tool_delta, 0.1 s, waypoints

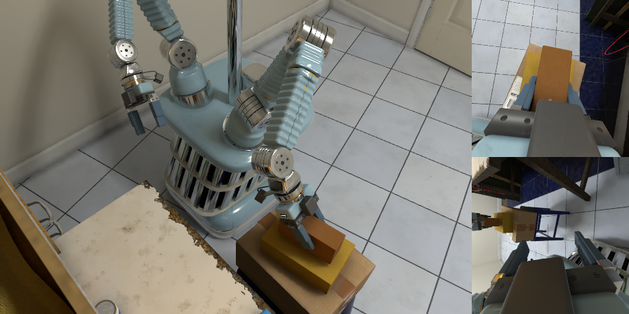R -251 864 830, 35 68 -65, -73 63 26, 94. L 192 866 473, 49 79 -37, -60 0 -80, 54. Camera 1562, 0 77 64, 100 0 0

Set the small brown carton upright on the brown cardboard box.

R500500500500500500500 L499499501500500500498
